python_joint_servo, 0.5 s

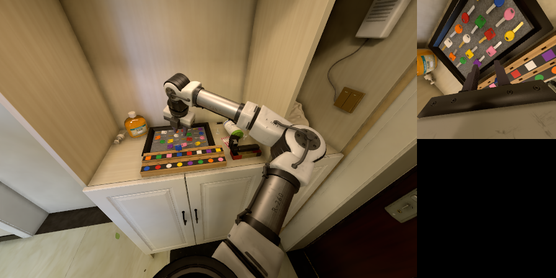R joints 58 105 -73 105 -83 87 83, 767 -3 110, 32 6 -94, -49 -84 -23, 34. Torso joints 686. Base. Head -12 38. Camera 254 -18 457, 77 -17 -61, -21 -98 0
arm.servo_j([1.004, 1.832, -1.274, 1.840, -1.452, 1.518, 1.449])
arm.gripper.move(0.034)
torso.move(0.686)
base.move(0.000, 0.000, 0.000)
head.move(-0.212, 0.662)

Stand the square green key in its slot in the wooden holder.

arm.servo_j([0.913, 1.768, -1.323, 1.558, -1.324, 1.557, 1.546])
head.move(-0.213, 0.662)
